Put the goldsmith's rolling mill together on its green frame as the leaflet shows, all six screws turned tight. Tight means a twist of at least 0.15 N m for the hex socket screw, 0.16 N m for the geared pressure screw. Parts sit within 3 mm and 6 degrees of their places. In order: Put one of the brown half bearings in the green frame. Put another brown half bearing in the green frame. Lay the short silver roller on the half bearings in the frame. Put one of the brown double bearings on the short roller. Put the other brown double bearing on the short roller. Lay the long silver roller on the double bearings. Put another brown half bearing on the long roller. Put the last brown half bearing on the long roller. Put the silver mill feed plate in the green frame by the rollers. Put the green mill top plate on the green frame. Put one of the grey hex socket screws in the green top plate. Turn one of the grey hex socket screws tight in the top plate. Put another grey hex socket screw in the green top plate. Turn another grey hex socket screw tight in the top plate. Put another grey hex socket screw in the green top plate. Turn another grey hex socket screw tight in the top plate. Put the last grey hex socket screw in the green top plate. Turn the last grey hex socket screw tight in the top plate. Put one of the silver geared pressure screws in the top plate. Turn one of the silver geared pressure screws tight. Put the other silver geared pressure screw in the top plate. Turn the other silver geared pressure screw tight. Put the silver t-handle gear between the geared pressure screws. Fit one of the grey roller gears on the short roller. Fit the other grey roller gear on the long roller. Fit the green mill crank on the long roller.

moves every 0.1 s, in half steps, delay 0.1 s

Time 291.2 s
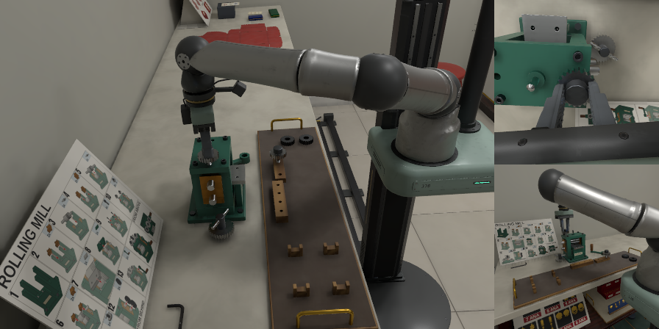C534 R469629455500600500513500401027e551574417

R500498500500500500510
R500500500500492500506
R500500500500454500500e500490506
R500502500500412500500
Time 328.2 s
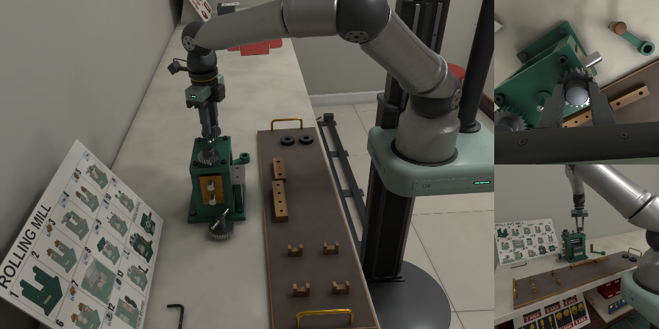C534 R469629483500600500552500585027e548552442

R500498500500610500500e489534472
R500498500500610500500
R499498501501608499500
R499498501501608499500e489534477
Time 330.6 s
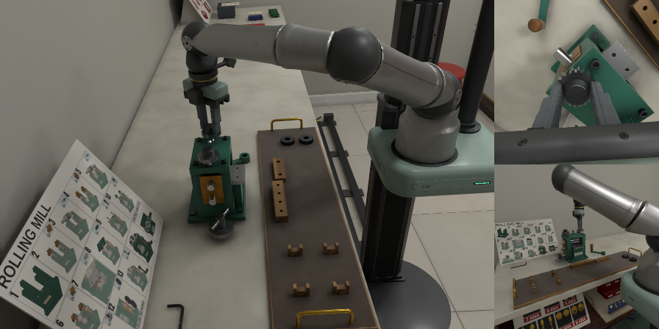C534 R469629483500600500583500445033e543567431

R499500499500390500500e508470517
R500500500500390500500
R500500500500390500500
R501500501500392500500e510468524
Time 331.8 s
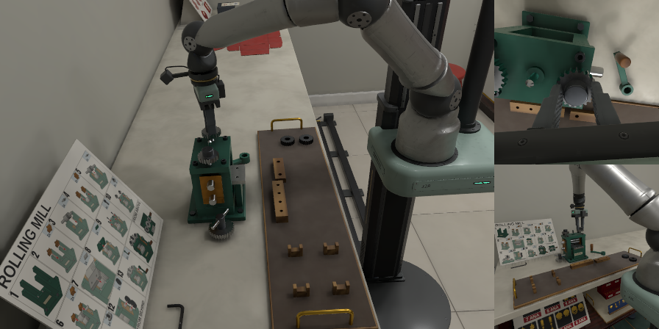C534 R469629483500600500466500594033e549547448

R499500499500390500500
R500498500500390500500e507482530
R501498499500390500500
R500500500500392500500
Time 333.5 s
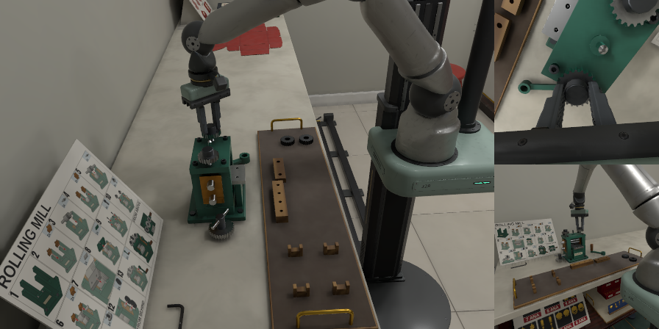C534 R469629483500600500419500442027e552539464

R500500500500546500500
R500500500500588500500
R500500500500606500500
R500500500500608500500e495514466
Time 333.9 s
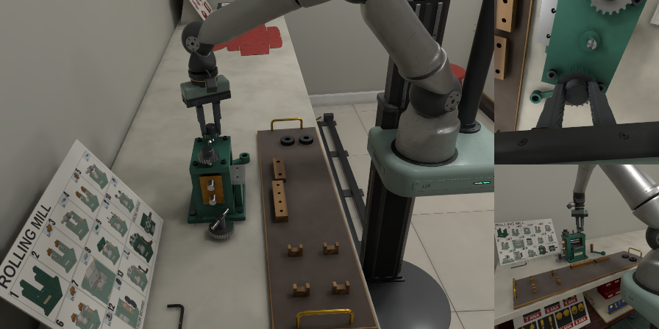C534 R469629483500600500404500473027e552540461

R500500500500610500500
R500500500501610499500
R500500500501610499500
R500500500500610500500e492522463
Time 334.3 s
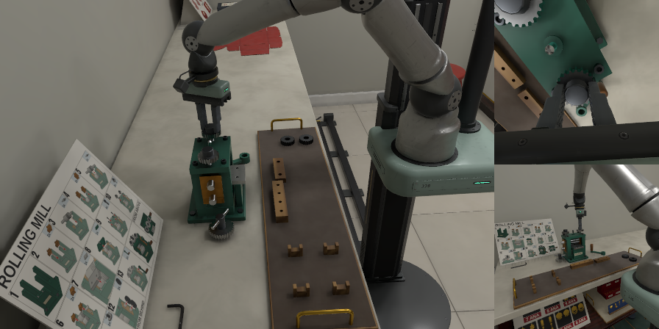C534 R469629483500600500415500553027e551543454

R500500500500608500500
R500500500500608500500
R499500501500610500500e491528467
R499500501500610500500
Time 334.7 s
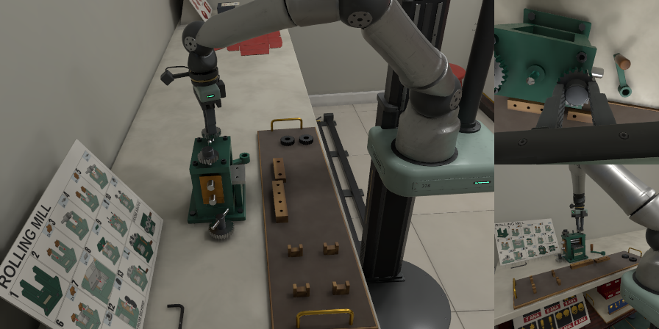C534 R469629483500600500482500598027e549547447

R499500501500610500500
R499500501500610500500e489530472
R499498501500608500500
R499498501500608500500e488534473
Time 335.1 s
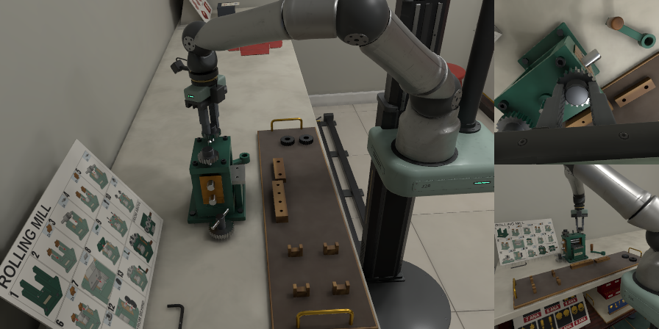C534 R469629483500600500561500579027e547554440

R499498501500610500500
R499498501500610500500
R500498503501610499500e488534479
R500498503501610499500
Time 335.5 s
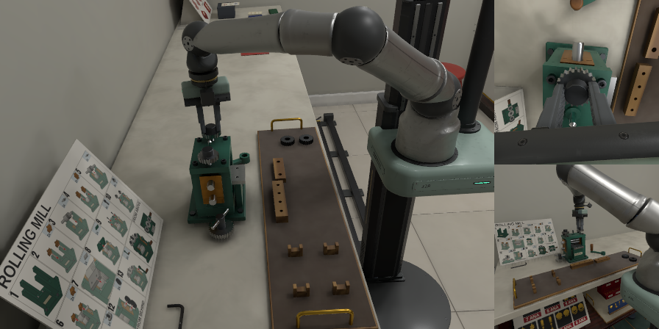C534 R469629482500600500600500508027e545560434

R500498503500610500500e488536481
R500498503500610500500
R500498503501610499500
R500498503501610499500e487532487
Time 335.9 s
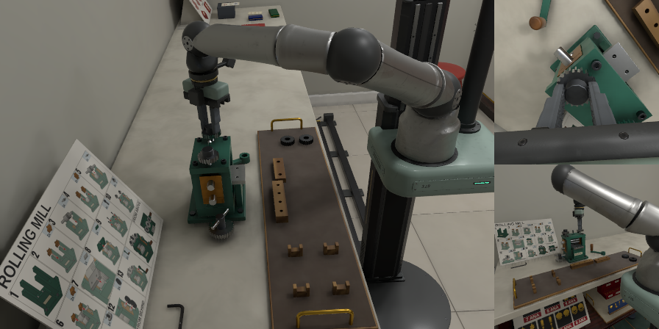C534 R469629482499600500573500431027e543568430

R501498501500610500500
R501498501500602500500e489530491
R501498501500562500500
R501498501500522500500
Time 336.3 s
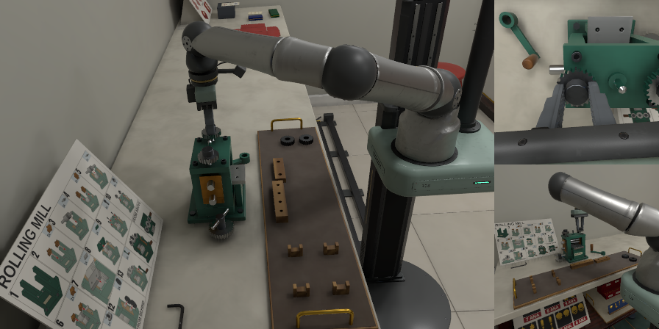C534 R469629483500600500500500400027e541575427

hold
hold
R500498500499500499510
R500498500499500499506
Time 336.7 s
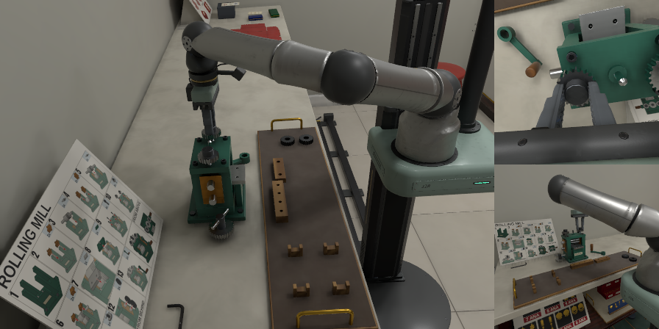C534 R469629483500600500491500400027e541575427

hold
R500500500
R500500500500492500500
R500500500500454500500
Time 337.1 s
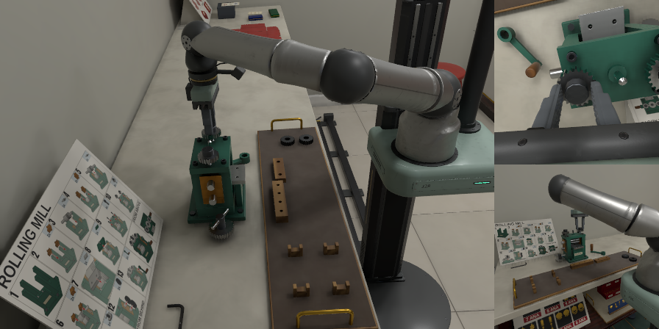C534 R469629483500600499490499400033e540575428

R500500500500412500500e508478506
R501500501501394501500
R500500500500390500500e510472510
R501500499500390500500
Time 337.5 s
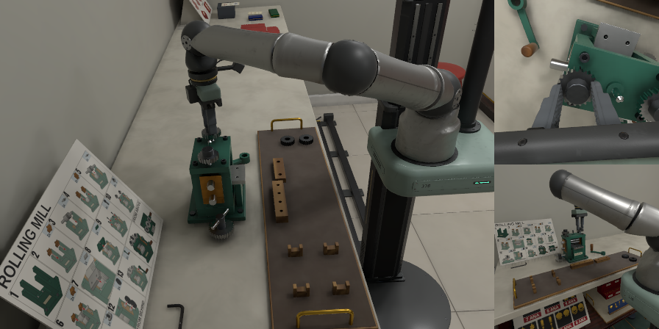C534 R469629483500600500535500406033e542571429

R500500500500390500500e510470516
R500500500500390500500
R500500500500392500500
R500498500500392500500e510468519
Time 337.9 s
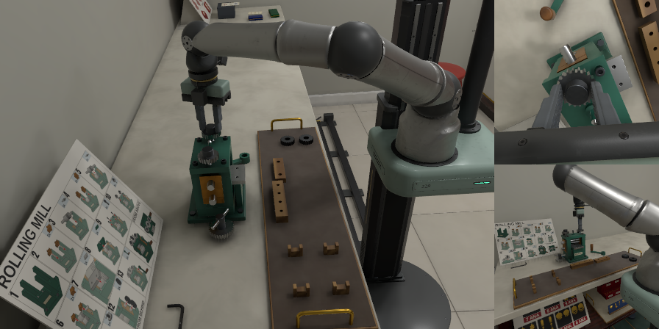C534 R469629483500600500596500473033e544564432

R500498500500390500500
R500502500500390500500e508470523
R501500501499390501500
R500500500500392500500
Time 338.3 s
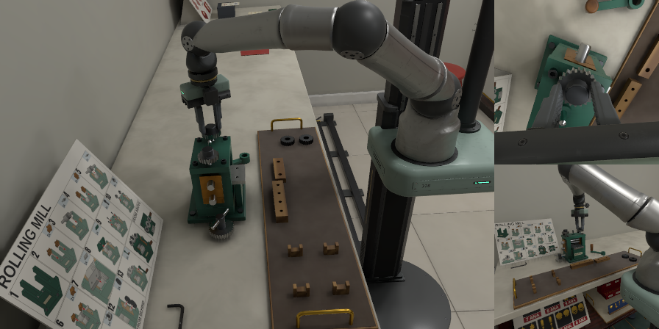C534 R469629483500600500585500553033e546557437

R500498500500392500500e507474527
R499498499500390500500
R499500499500390500500
R500500500500392500500e508476531
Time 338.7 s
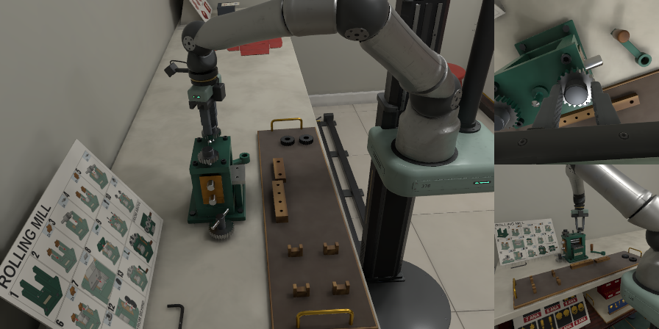C534 R469629483500600500528500596033e548550444

R500500500500390500500
R500500500500390500500
R501500501500390500500e507480530
R500500500500392500500
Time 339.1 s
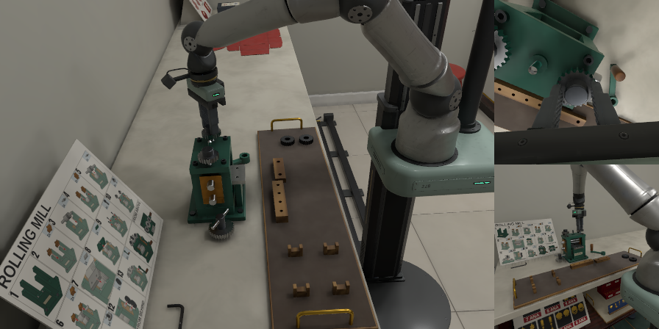C534 R469629483500600500438500579033e550545451

R500500500500392500500
R500498500499390501500
R501498499499390501500e505486528
R500500500500392500500
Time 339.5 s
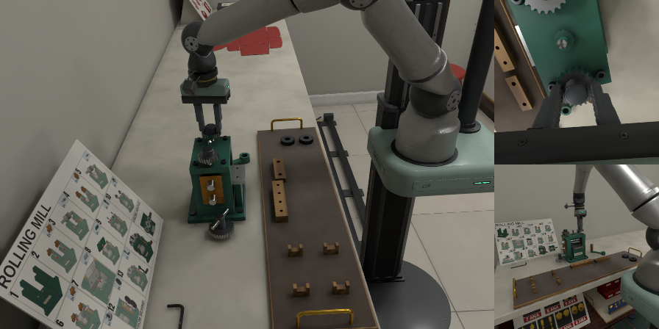C534 R469629483500600500400500507033e551541458

R500502500500398500500
R500500503500436500500
hold
R500500497500498500500
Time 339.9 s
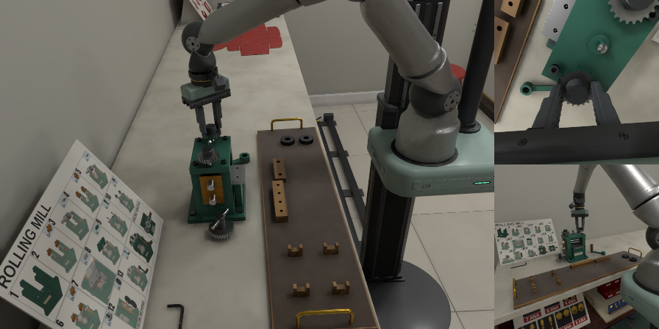C534 R469629483500600500417500444033e552539464

R500500500500500500467
hold
hold
hold
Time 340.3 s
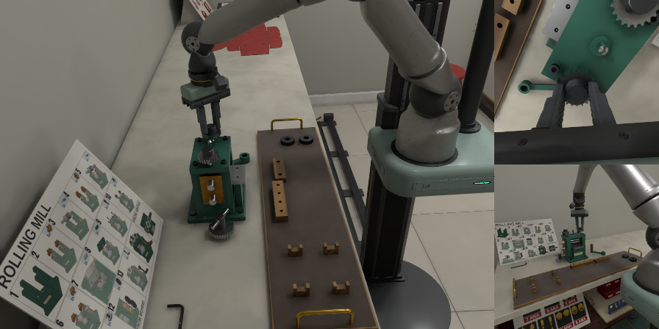C534 R469629483500600500419500441027e552539464

R500500500500508500500
R500500500500548500500
R500500500500588500500
R500500500500606500500e495512466
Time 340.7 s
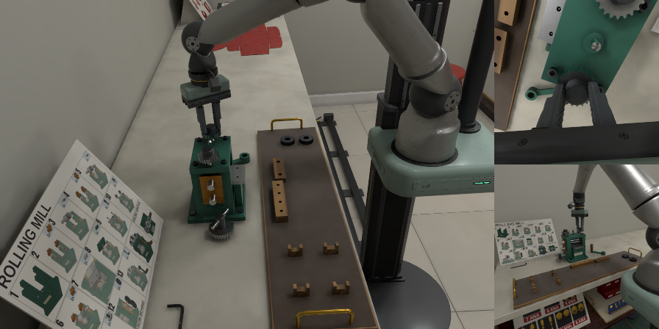C534 R469629483500600500407500463027e552539463

R500500500500610500500
R500500500501610499500
R500500500501610499500
R500500500500608500500e493522465
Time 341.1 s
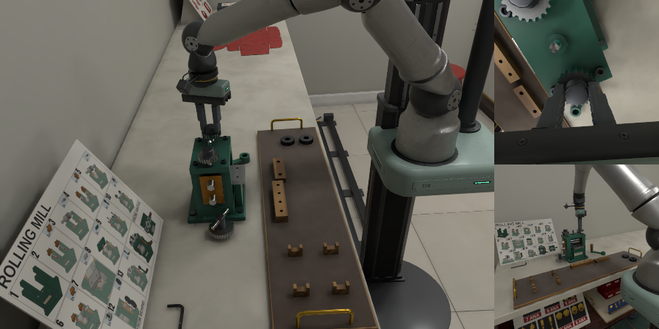C534 R469629483500600500410500544027e551542456

R500500500500608500500
R500500500501610499500
R500500500501610499500
R500500500500610500500e489526466
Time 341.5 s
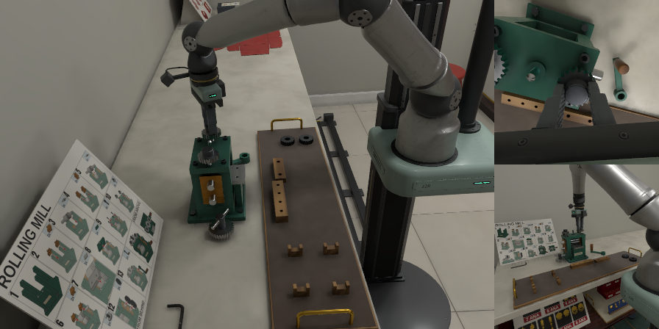C534 R469629483500600500472500596027e550546448

R500498500500608500500
R500498500500608500500
R499498501500610500500e491532470
R500498500500610500500
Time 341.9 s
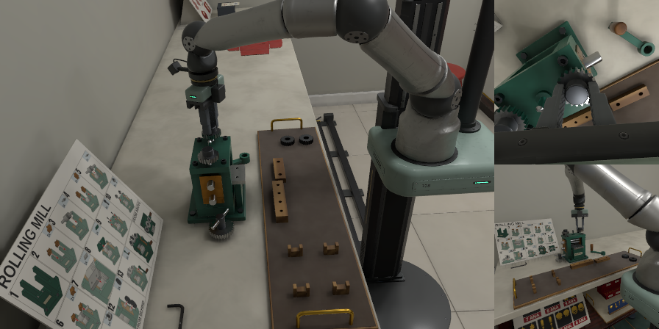C534 R469629483500600500552500585027e548552442

R500498500500610500500
R500498500500610500500e488534473
R499498501500610500500
R500498500501612499500
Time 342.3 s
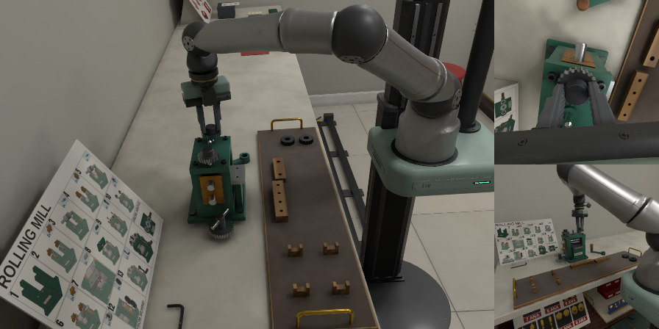C534 R469629483500600500598500519027e546559435

R500500500500612500500e489536480
R500500500500612500500
R500500500500612500500e489534483
R500500500500612500500
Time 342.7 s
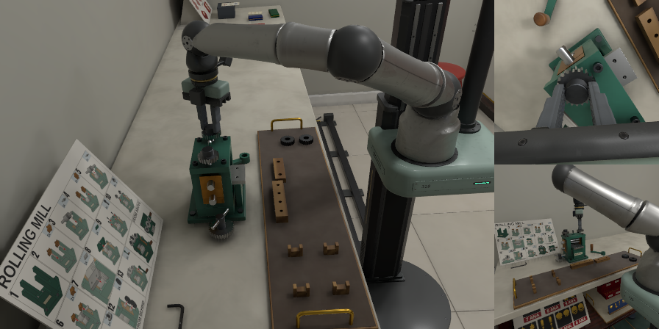C534 R469629483500600500580500440027e543566431

R499502501501612501500e490534484
R500502500500612500500
R500502500500604500500e492530489
R501502501500566500500
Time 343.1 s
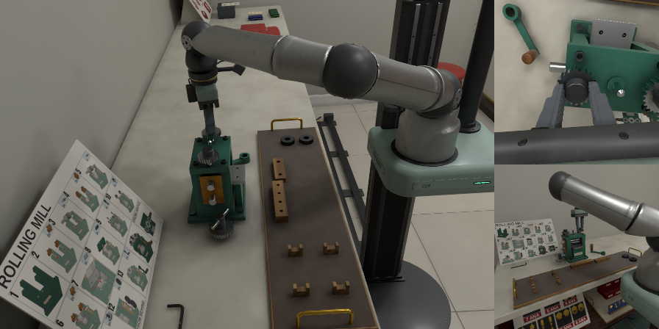C534 R469629483500600500510500401027e541573428

R501502501500524500500
hold
hold
R500502500500502500512
hold
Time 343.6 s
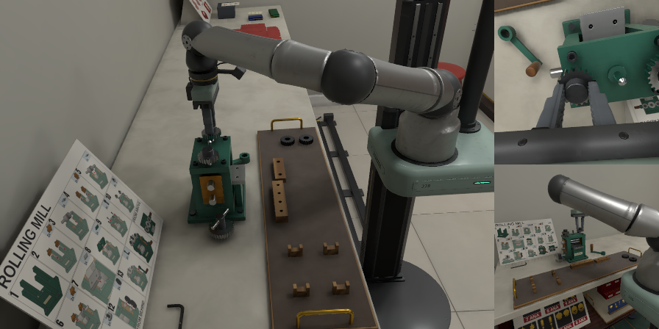C534 R469629483500600500491500400027e541575427

hold
hold
hold
hold
R500490500499498499500
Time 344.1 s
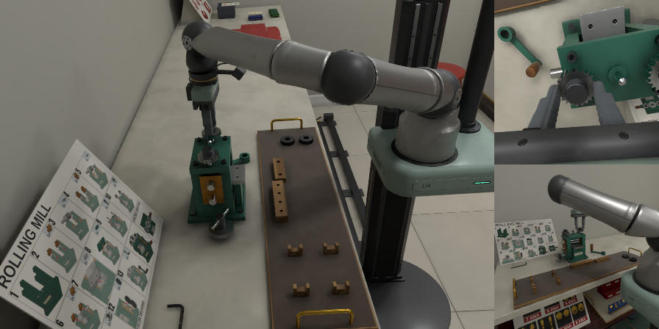C534 R469629483500600500491500400039e541576427

R500480494500496497500
R502468476500488494500
R503458455500478492500
R504456432500468486500e514488492
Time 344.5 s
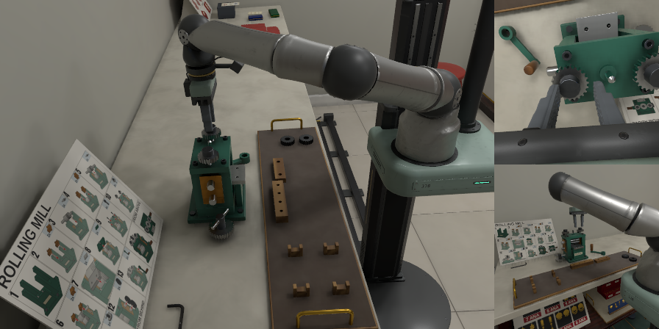C534 R469624479503600500497500400039e541574428

R504462415502460482500e516496487
R506478405503458480500e516488490
R506488405504458482500e518484493
R505506408506456483500e511496489
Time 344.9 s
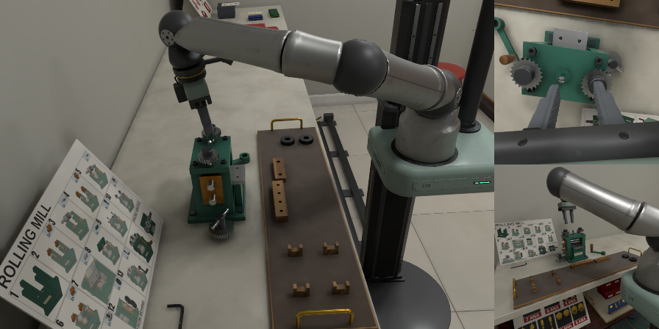C534 R470617463514599504523500403039e545571426

R504526412507456482500e507508487
R502548422509456483500e500522483
R501564435510456485500
R504578449510458485500
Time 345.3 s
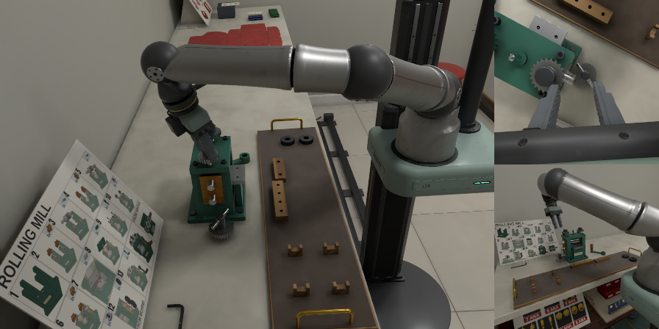C534 R471624442524595518558501418039e547572423

R502588465512458486500
R500594477513456487500
R499596484514456489500
R497594491516458490500e508566468
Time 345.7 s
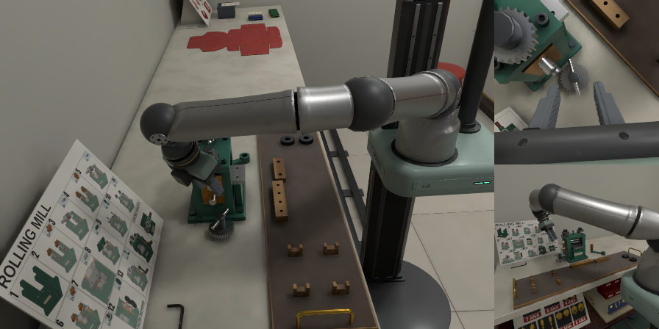C534 R471643435526590535581500442039e547584416

R497586497516462493500
R499566499511472494500
R499542501506482497500
R499520501503490500500
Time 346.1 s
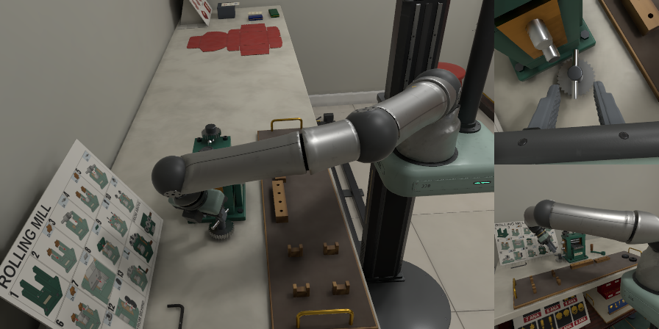C534 R471660434520584550593500464039e548596410

hold
hold
hold
R504512507
R507524516
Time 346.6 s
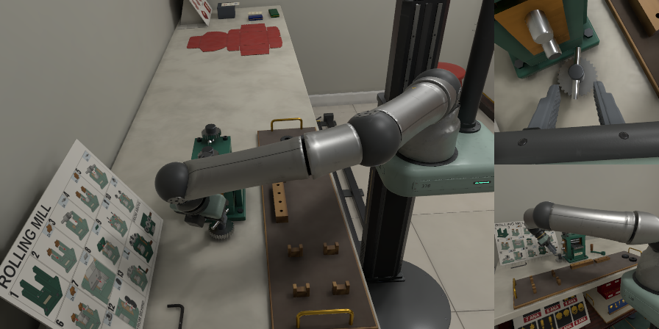C534 R471662434518584551594500466039e549598409

R508536523
R510540524
R507534518
R504522513
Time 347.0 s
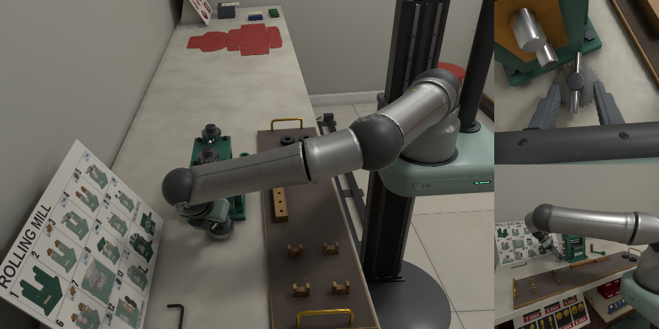C534 R472668438518584551594500466039e550600408

hold
R501502501
hold
hold
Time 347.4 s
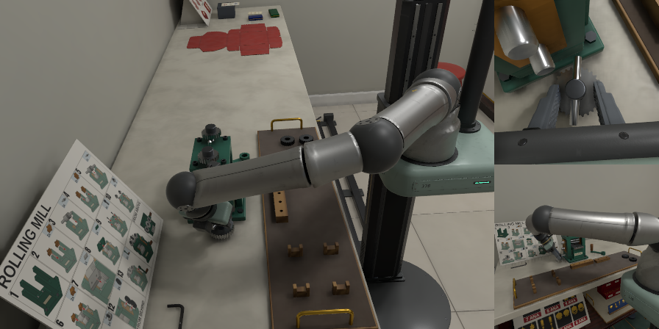C534 R473672441518584551594500466039e550601408

R499500499500500500461
hold
hold
hold
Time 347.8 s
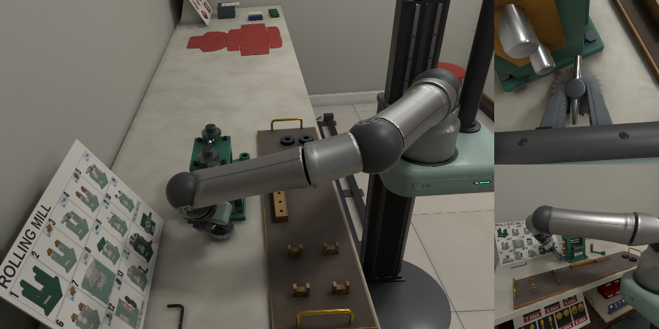C534 R473672440518584551594500466022e550601408

R500498500
R500488497
R502472493500498500500
R506442480500494500500e517474492
R507416470501492499500e524466490
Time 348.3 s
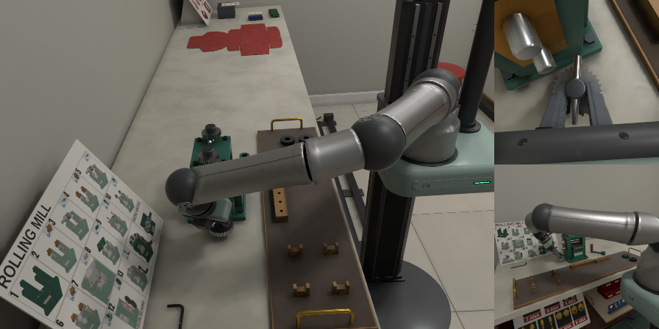C534 R473668439518584551594500467022e551599408

R506400475503492500500
R506394486500490500500
R504392499500490500500
R501390507500490500500
